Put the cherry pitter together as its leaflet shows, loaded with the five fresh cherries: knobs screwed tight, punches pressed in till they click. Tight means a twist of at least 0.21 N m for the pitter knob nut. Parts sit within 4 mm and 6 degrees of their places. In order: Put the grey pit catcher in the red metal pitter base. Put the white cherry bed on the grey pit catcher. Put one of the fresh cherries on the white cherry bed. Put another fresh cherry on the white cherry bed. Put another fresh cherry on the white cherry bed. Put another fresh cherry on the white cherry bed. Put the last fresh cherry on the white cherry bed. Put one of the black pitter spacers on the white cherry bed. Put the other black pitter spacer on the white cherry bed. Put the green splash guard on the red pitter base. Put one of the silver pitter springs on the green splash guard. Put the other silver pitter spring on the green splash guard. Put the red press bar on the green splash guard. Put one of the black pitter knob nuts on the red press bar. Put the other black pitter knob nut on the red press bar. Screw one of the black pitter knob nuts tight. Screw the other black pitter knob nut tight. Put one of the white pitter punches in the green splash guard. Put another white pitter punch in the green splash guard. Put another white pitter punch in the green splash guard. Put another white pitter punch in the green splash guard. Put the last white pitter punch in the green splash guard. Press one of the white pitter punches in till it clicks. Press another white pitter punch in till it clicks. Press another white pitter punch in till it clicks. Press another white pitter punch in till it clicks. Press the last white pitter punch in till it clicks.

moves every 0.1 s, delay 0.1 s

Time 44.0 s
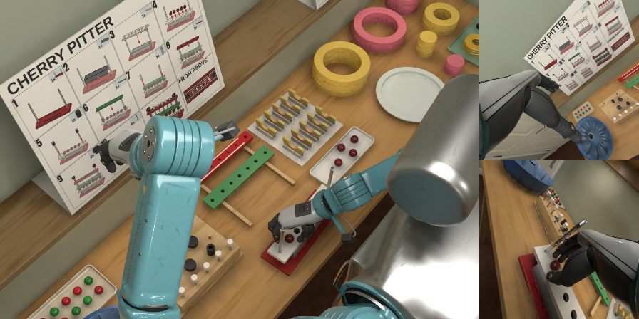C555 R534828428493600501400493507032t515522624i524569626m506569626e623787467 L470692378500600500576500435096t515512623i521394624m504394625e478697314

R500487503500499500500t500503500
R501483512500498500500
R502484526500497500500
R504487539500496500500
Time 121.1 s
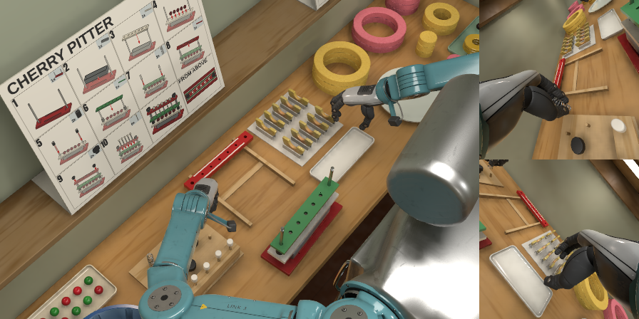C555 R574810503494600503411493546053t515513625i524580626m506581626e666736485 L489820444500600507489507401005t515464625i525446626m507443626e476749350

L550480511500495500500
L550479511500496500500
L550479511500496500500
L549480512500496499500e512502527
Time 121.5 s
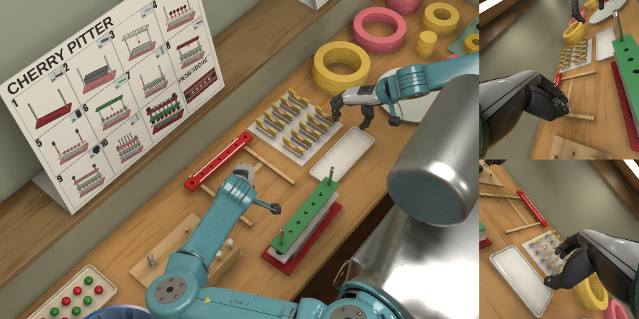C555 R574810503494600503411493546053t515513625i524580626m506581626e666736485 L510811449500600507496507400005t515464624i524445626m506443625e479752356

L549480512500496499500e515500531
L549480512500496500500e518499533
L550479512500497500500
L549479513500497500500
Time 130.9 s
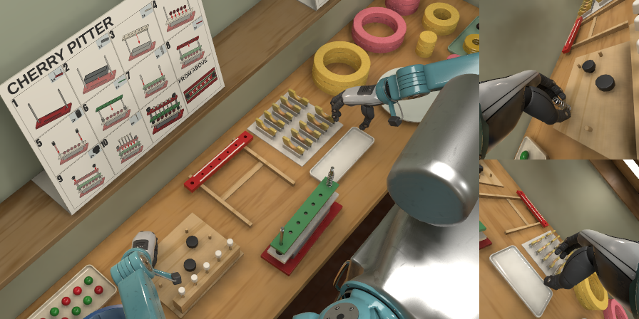C555 R574810503494600503411493546053t515513625i524580626m506581626e666736485 L452837418500600507509507401020t515470624i524435625m507436625e479761332

Lt500496500i500504500m500505500
Lt500497500i500504500m500505500
Lt500496500i500505500m500505500
Lt500496500i500505500m500505500
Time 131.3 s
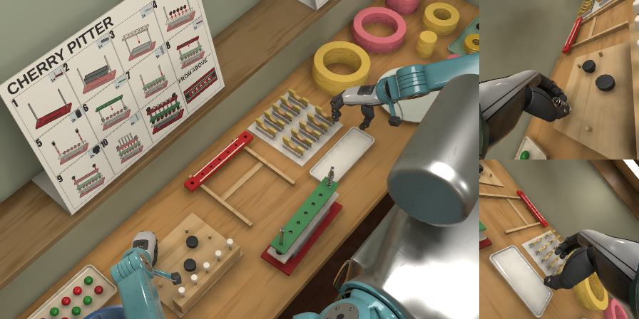C555 R574810503494600503411493546053t515513625i524580626m506581626e666736485 L452837418500600507509507401010t515465624i524440625m507441625e479761332

Lt500499500i499500500m500501500
Lt501495498i499501499m500502499
Lt501491497i499503499m499503498
Lt501489496i499505498m499504497
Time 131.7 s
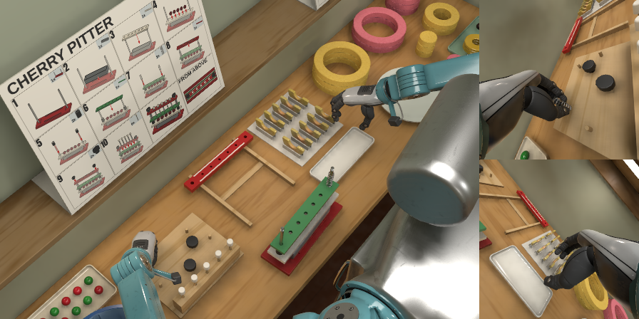C555 R574810503494600503411493546053t515513625i524580626m506581626e666736485 L452837418500600507509507401008t515465624i524440625m507443626e479761332

hold
L500494500i499506498m500505498e497493499
L500484500
L503476500500501500500t500495499i499504499m500503500
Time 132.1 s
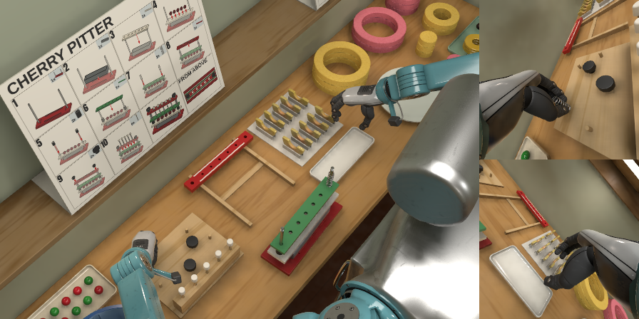C555 R574810503494600503411493546053t515513625i524580626m506581626e666736485 L451835418499600507509507401006t516463624i524441625m506443625e478760331

L509475500500502500500m500503499
L518474500500503500500
L530473501500505500500t499493498
L540472501500506500500t499492498
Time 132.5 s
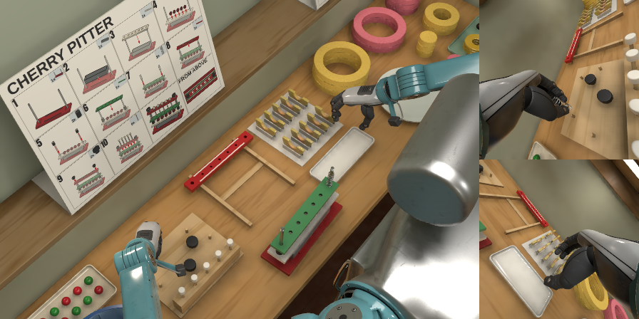C555 R574810503494600503411493546053t515513625i524580626m506581626e666736485 L457825418499600507505507400006t515464624i523441625m506444625e476755327

L545472501500507500500t500491497i500505499m500503499
L547472501500507499500t500490496m500504498
L547473501500507499500t500490497i499505498
L547474502500507500500t500491497m500505498
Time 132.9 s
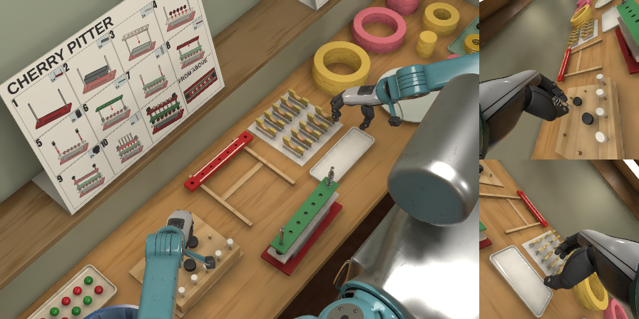C555 R574810503494600503411493546053t515513625i524580626m506581626e666736485 L476813419500600508496508400005t515463624i524442626m506443625e475750322

L548475502499507500500e497493503
L548476502499507499500e497494506
L549477502500507499500e498497509
L549478502500507499500e498499513
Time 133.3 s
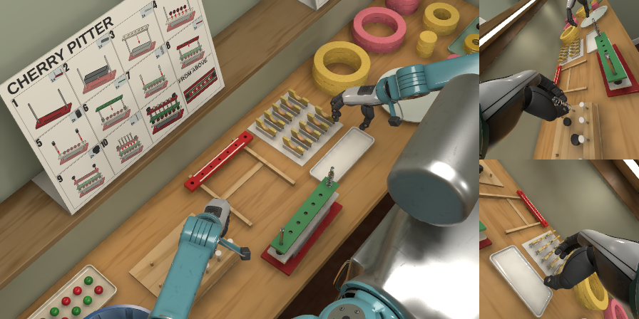C555 R574810503494600503411493546053t515513625i524580626m506581626e666736485 L496802419501600507486507401006t515463624i524442625m507443625e474748322

L550480502500506500500e498501518
L549483503500506500500
L548486504500506499500
L540492503500505499500
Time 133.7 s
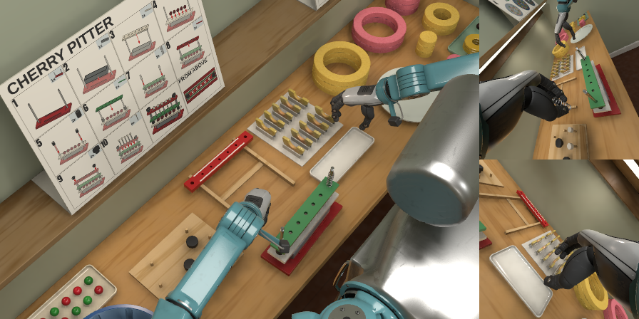C555 R574810503494600503411493546053t515513625i524580626m506581626e666736485 L517794420501600507477507403006t515463624i524442625m507443625e473748329

L528498502500504500500
L516501501
L508501501
L504500500500501499500
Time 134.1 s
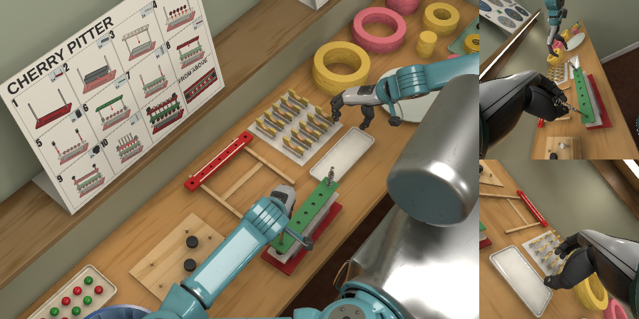C555 R574810503494600503411493546053t515513625i524580626m506581626e666736485 L527793421501600507473507404006t515463624i524442625m507443625e474751337

hold
hold
hold
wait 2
L499506500
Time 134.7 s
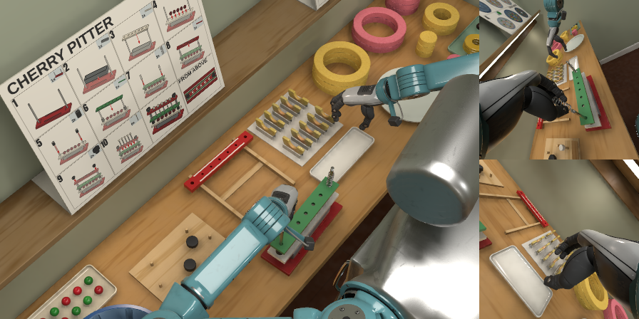C555 R574810503494600503411493546053t515513625i524580626m506581626e666736485 L528793421502600507472507404006t515463624i524442625m507443625e474751337

L499511500t499491497
L499512500
L500510501
L500512501
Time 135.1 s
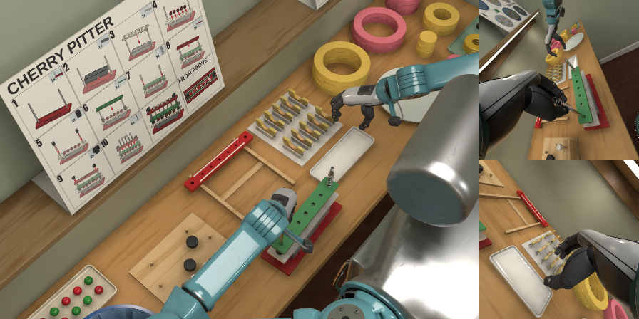C555 R574810503494600503411493546053t515513625i524580626m506581626e666736485 L528797421502600507472507404006t515463624i524442625m507443625e475753337

L500516500
L500520500
L501523500
L500524500
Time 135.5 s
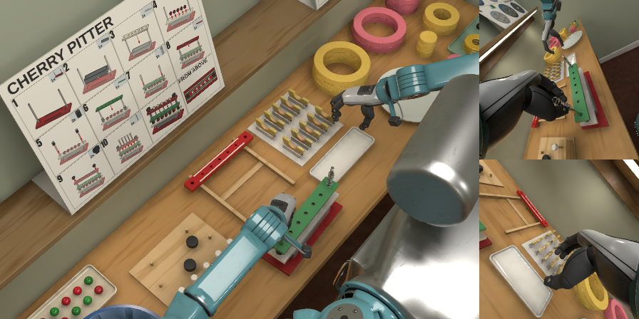C555 R574810503494600503411493546053t515513625i524580626m506581626e666736485 L528803421502600507472507404006t515463624i524442625m507443625e476756336

L500524500
L500522500e504508499
L500518500e504506500
L500510500e503504500
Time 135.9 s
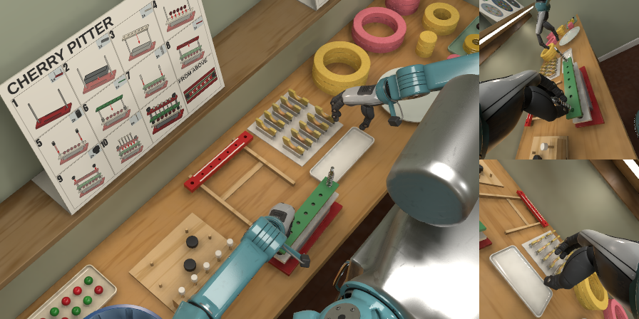C555 R574810503494600503411493546053t515513625i524580626m506581626e666736485 L528813421502600507472507404006t515463624i524442625m507443625e478761335

L500504500e501502500
Le500500501
hold
hold
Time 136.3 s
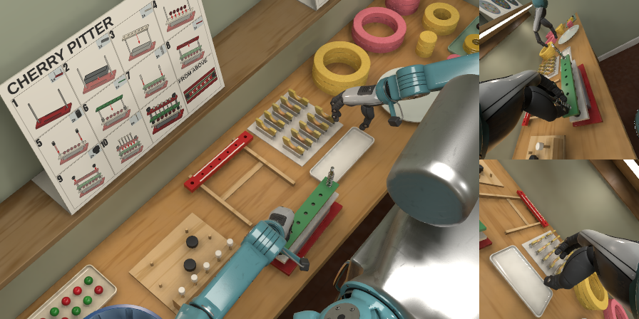C555 R574810503494600503411493546053t515513625i524580626m506581626e666736485 L528816421502600507472507404006t515463624i524442625m507443625e479762335

R489502499500501500500t500506500i500495500m500494500 Lt499495499i500502500m500503499
R476505497500502500500t501508499i500497500m500496499 L500499500t500501500i500501500m500501500
R462507495500503499500t500503500 L500498500i500499500m500499500
R454509495500505499500t500503499i500498499m500497499e462543506 L500495500t500501500i500498500m500498500
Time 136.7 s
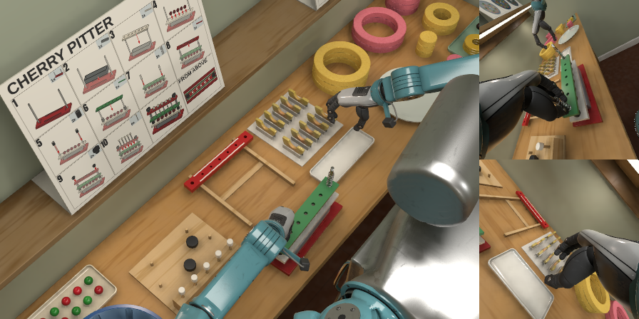C555 R570811502494600503412493547045t515517625i524577626m506577626e663741486 L528816421502600507472507404007t515464624i524441625m507443626e479762335

R449509494499505499500t500511499i500493499m500493499e453542505 L500487500t500501500i500497500m500497500
R448510493499505499500t500502500i500498500m500499500e449538502 L499480500t500502500i500497500m500497500
R447510492500505499500t501508499i500495500m500496499 L498478501t500507500i500493500m500492500
R447510492500505499500t500494501i500502501m500503501 L493481503i500495500
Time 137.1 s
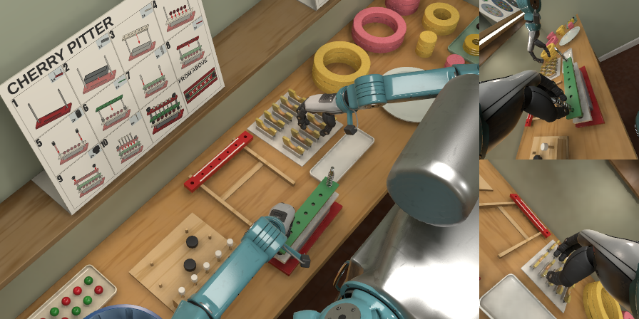C555 R549815500496600502415496553033t515524624i524573625m506572625e645759488 L528811421502600507472507404011t515466624i524439625m507440626e478759335

R447510493500504499500i500502500 L482489507
R448511494500504499500 L470496512
R448512494500505500500m500501500 L460502516
R448513494500505500500 L454506517
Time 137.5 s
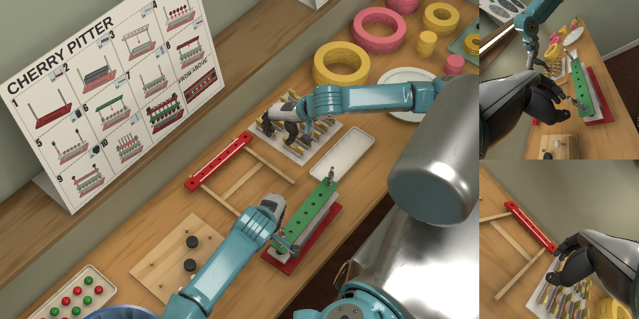C555 R527820497498600501419498558040t515520625i524574625m506575625e621770485 L521805424502600507472507404023t514472624i524434625m507433626e476754335

R449514494500505500500 L451509515
R449515495500504499500 L450511512
R452517495500504500500 L450514508
R457517496500504500500 L451515504500500501500
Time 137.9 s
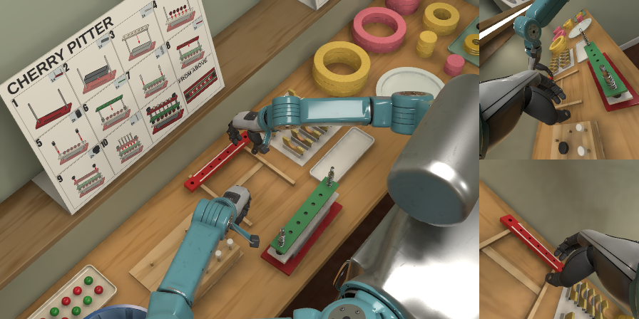C555 R506826494500600500423500564041t515519625i524575625m506575625e598772477 L501809430503600507472507404024t514472624i524434625m507433626e474750336

R469515497500503500500 L453515501
R480511498 L458514500
R491507500500501501500 L468511500
R497503501 L479507500
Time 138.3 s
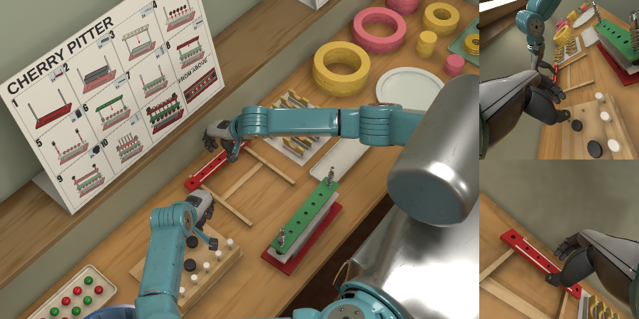C555 R492832493501600500426501567041t515519625i524575625m506575625e581770467 L481815431502600507472507404024t514472624i524434625m507433626e475751337

L489503500
L496501500
hold
hold
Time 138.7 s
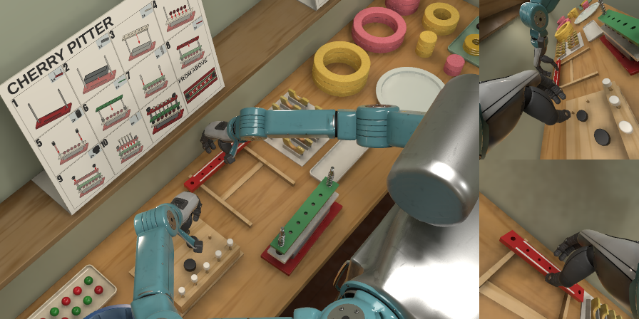C555 R491832493500600500426500567041t515519625i524575625m506575625e580770466 L475817432502600507472507404024t514472624i524434625m507433626e475753338

R500508501
R500516501
R500518500
R500515499
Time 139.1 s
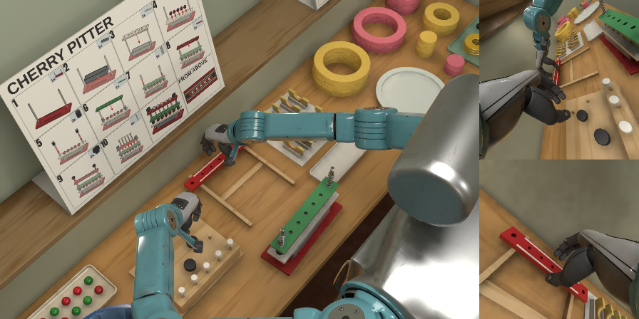C555 R491836493500600499426500567041t515519625i524575625m506575625e579770465 L475817432502600507472507404024t514472624i524434625m507433626e475753338

R501509499
hold
hold
hold
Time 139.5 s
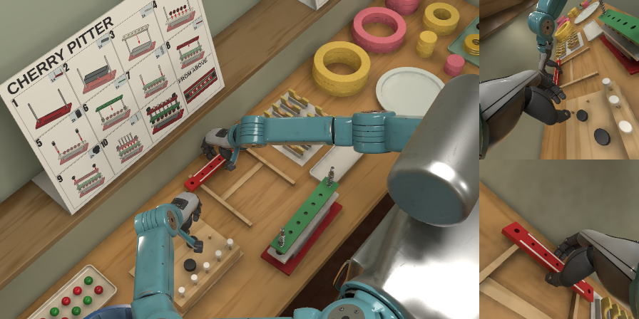C555 R491839493500600500426500567041t515519625i524575625m506575625e578771463 L475817432502600507472507404024t514472624i524434625m507433626e475753338

Rt500506500i500495500m500495500
hold
Rt500506500m500495500
Rt500505500i500495500m500495500
Rt500505500m500495500
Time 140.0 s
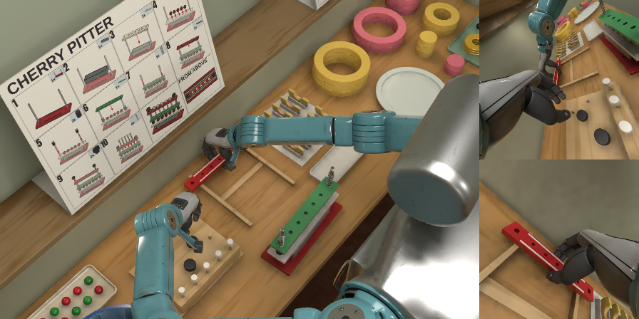C555 R491839493500600500426500567030t515524625i524570625m506570625e578771463 L475817432502600507472507404024t514472624i524434625m507433626e475753338

Rt500505500i500495500m500495500
Rt500505498i500498499m500498499
Rt501515495i499494498m500494497
Rt502525492i499490497m499490496
Rt502526491i498488497m499488495
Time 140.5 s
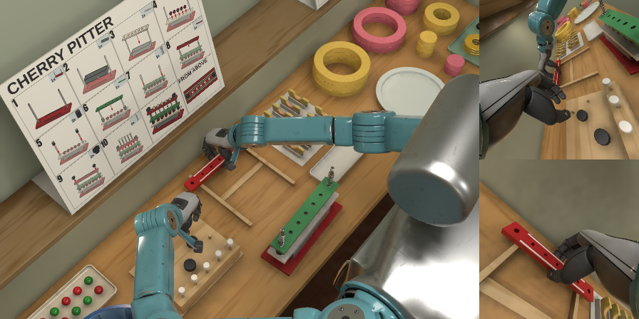C555 R491840493500600500426500567026t515527624i524568625m506568625e578771463 L475817432502600507472507404024t514472624i524434625m507433626e475753338

R500495500
R500486499i498487496m500487495
R505477494e515500515
R513472485500499500500e525504520
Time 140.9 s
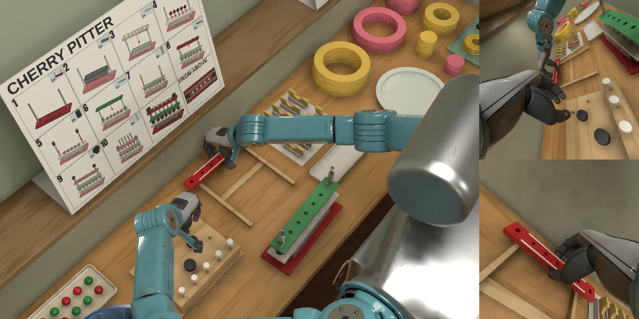C555 R491837493500600500426500567024t515528624i523568625m506567625e579771464 L475817432502600507472507404024t514472624i524434625m507433626e475753338

R523471476e531507520
R528469471500499500500
R530468468500498500500
R531469467500498499500
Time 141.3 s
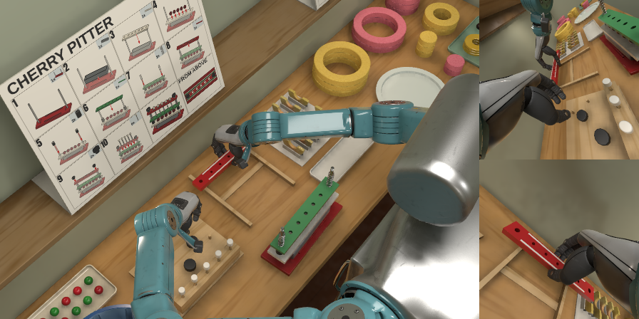C555 R499825484499600500425499567024t515528624i523567625m507567625e591773472 L475817432502600507472507404024t514472624i524434625m507433626e475752338

R532470467499498499500
R532472466499498499500
R533472466e515500507
R534473466500498499500
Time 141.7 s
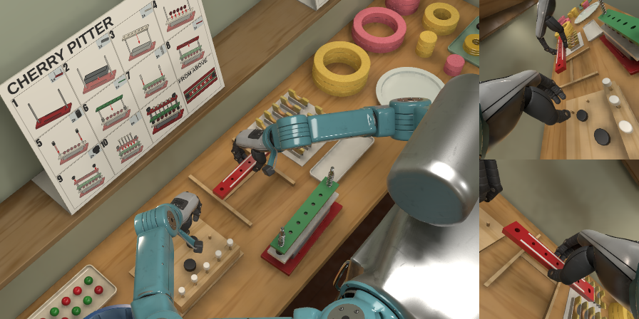C555 R512812470499600500423499564024t515528624i523567625m507567625e601775476 L475817432502600507472507404024t514472624i524434625m507433626e475753338

R534474467500498499500
R535476466499498499500
R536480466499498499500
R536484468e505503498
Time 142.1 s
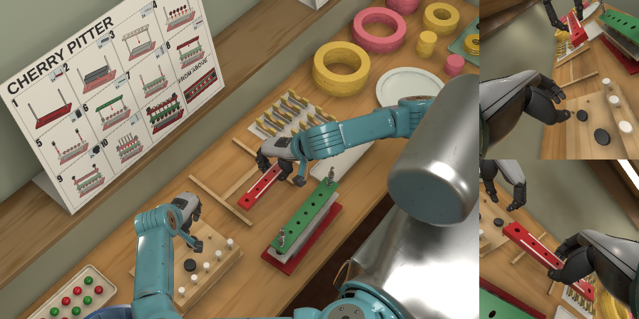C555 R526801456499600500422499562024t515528624i523567625m507567625e606776477 L475817432502600507472507404024t514472624i524434625m507433626e475753338

R530490474500499499500
R521497482500499499500
R512501489
R506501495
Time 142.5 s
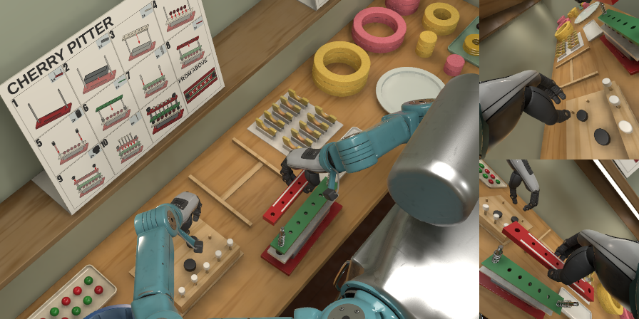C555 R539797445499600500421499561024t515528624i523567625m507567625e609778476 L475817431502600507472507404024t514472624i524434625m507433626e475752338

R502500498
R501500499
hold
hold
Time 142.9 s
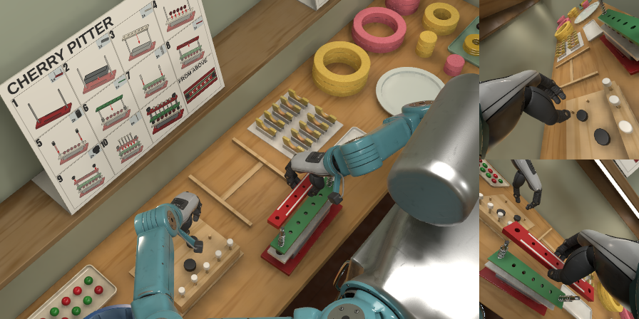C555 R541797444500600500421500561024t515528624i523567625m507567625e609778475 L475817432502600507472507404024t514472624i524434625m507433626e475752338

hold
hold
R505502496500499500500
R510504493500499501500
R509506494
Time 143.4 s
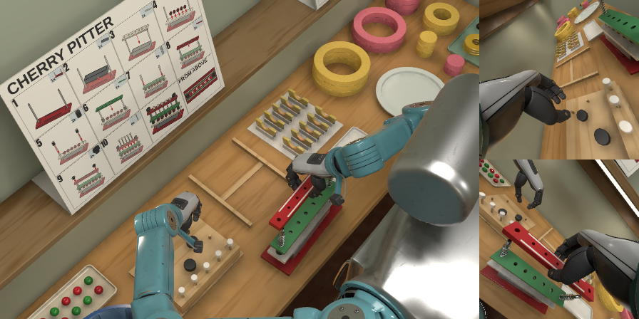C555 R542798442500600500420500560024t515528624i523567625m507567625e609779475 L475817432502600507472507404024t514472624i524434625m507433626e475752338

R504506497
R501506499
R500506500
R500505500
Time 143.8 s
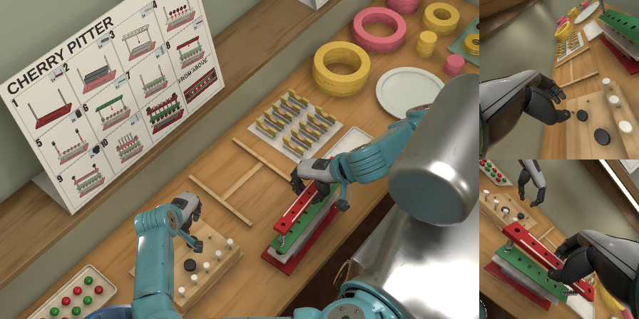C555 R544801441499600500420499560024t515528624i523567625m507567625e612780474 L475817432502600507472507404024t514472624i524434625m507433626e475752338

R500505500
hold
hold
R500500500
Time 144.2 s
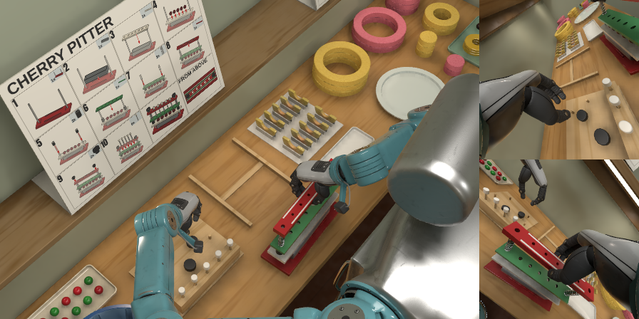C555 R544802441499600500420499560024t515528624i523567625m507567625e613780474 L475817432502600507472507404024t514472624i524434625m507433626e475752338

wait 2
R500505500
R500511500
R501512500
R500508500
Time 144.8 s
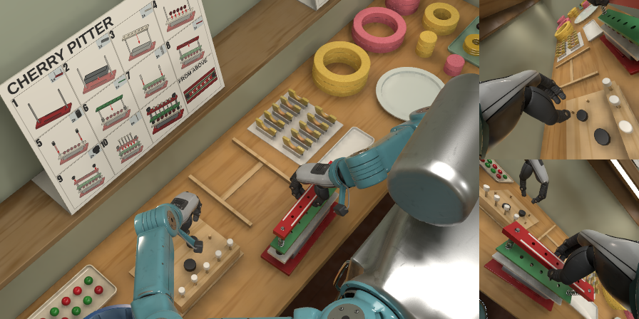C555 R544805441499600500420500560024t515528624i523567625m507567625e615781474 L475817432502600507472507404024t514472624i524434625m507433626e475752338

R500504500
hold
R500500500
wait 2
Rt501513497i500494499m499493498 L500509500t501505500i500495500m500495500
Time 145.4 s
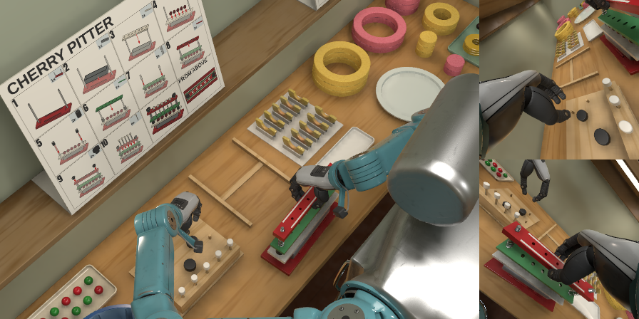C555 R544807441499600500420499560024t515528624i523567625m507567625e616781474 L475817432502600507472507404024t514472624i524434625m507433626e475752338

R500499500t500501500i500499500m500499500 L500519500t501507500i500493500m500493500
R500498500t500499500i500501500m500501500 L501528500e505511506
R500495500t500499500i500502500m500502500 L500530500
R500489502t500499500i500502500m500502500 L500525500
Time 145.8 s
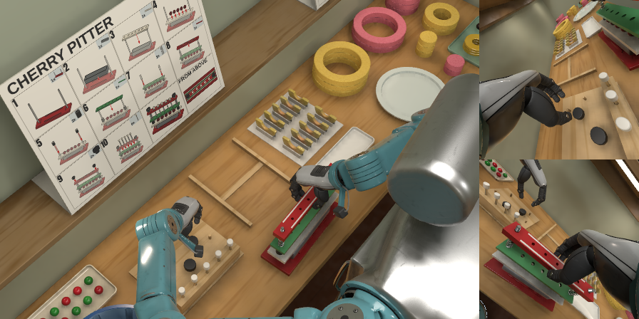C555 R544807441499600500420499560027t515526625i524568625m507568625e616781474 L475824432502600507472507404035t515478624i524428625m507427626e477756339

R500483506t500498500i500503500m500503500 L500517500t500501500
R501482519500499500500t500492500i500506500m500506500e504486515 L500509500
R502485534501497500500t500493500i500505500m500504500e517479523
R504487546501497501500t500495500i500503500m500503500e531474525
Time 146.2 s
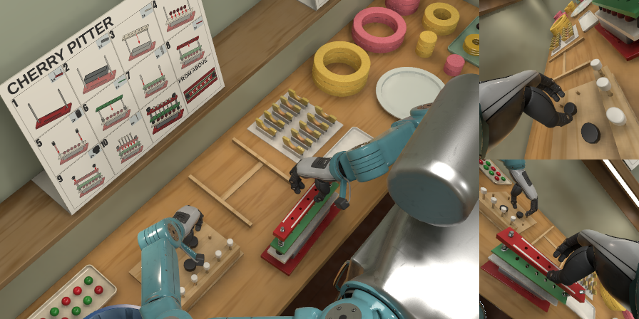C555 R544801445499600500420499560033t515524625i524572625m507572625e615778477 L475832431502600507472507404038t515479624i524427625m507426626e479760341

R506489552501497501500e539472523
R510491554501497501500e544469520
R516493553501497501500
R524495550501497502500
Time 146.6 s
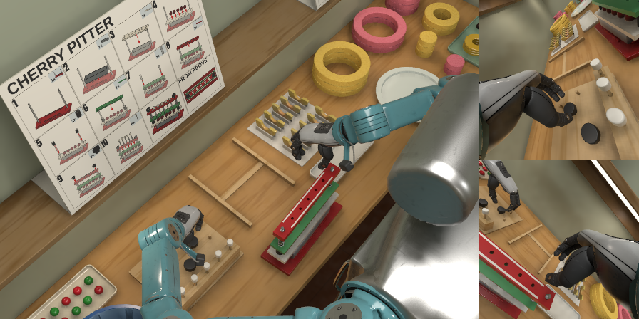C555 R546796466498600501417498556041t515519625i524575625m507575626e630767486 L475832432502600507472507404038t515480624i524427625m507426626e479760341

R531498546501496502500
R537500542501496501500
R539501540501496501500
R538501538500496501500
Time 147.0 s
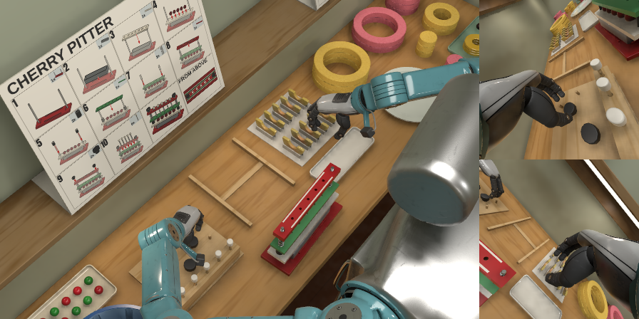C555 R559795485496600502414495551041t515519625i524575625m507575626e653750488 L475832432502600507472507404038t515480624i524427625m507426626e479760341

R534501536500497501500
R525500529501497501500
R516500520501498501500
R508500511
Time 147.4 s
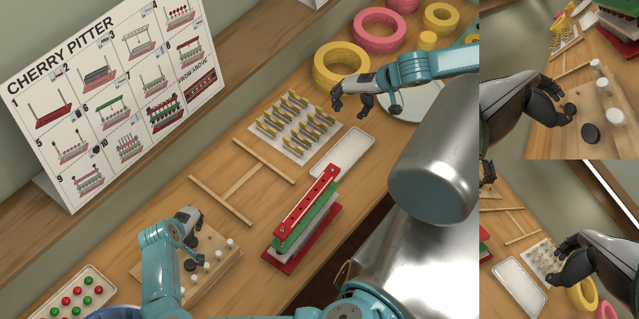C555 R573795500495600503412494547041t515519625i524575625m507575626e668731485 L475832432502600507472507404038t515480624i524427625m507426626e479760341

hold
hold
hold
hold
L500508500
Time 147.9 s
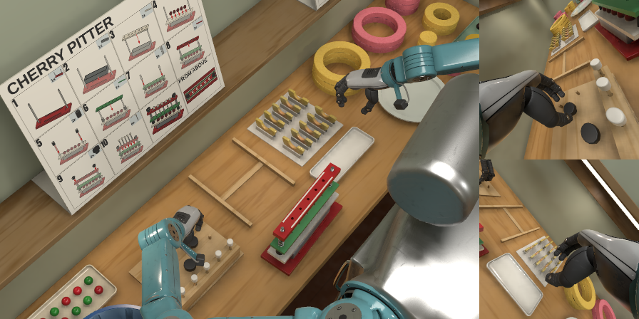C555 R575795503494600503412493546041t515519625i524575625m507575626e669728484 L475832432502600507472507404038t515480624i524427625m507426626e479760341

L500515501
L501517501
L500513500
L500508499
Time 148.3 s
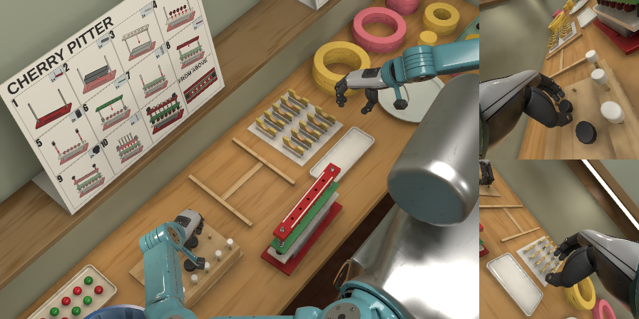C555 R575795503494600503412493546041t515519625i524575625m507575626e669728484 L475837432502600507472507404038t515480624i524427625m507426626e480762342

hold
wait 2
Lt500495500i500505500m500506500
hold
Lt500495500i500505500m500506500
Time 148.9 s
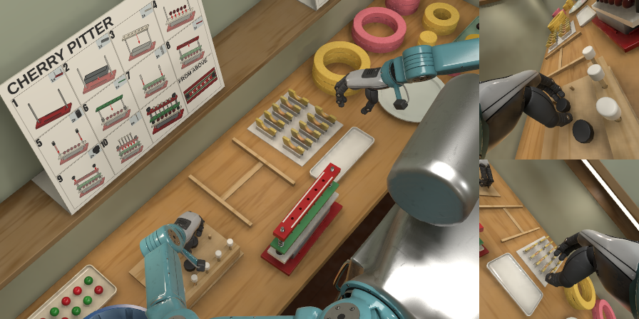C555 R575795503494600503412493546041t515519625i524575625m507575626e669728484 L475839432502600507472507404036t515479624i524428625m507427626e481764343

Lt500496500i500505500m500506500
Lt500496500i500505500m500506500
Lt500499500i500505500m500506500
Li500501500m500502499
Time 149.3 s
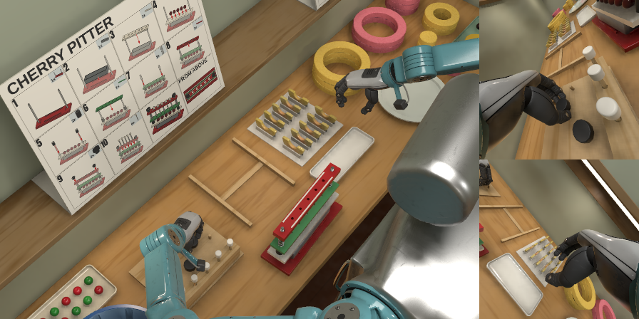C555 R575795503494600503412493546041t515519625i524575625m507575626e669728484 L475838432502600507472507404025t515474625i524434626m507434626e481764343

Lt500492498i499502499m499504498
Lt501485496i499504498m499505497
Lt501482495i499507498m499507497
L500495501m500508497
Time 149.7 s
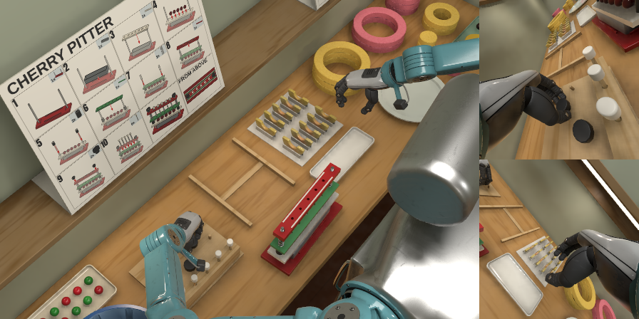C555 R575795503494600503412493546041t515519625i524575625m507575626e669728484 L475838431502600507472507404023t515474624i524435625m506436626e481764343

L501487501
L507481503500499500500
L518479506
L530478509500499500500e492484500
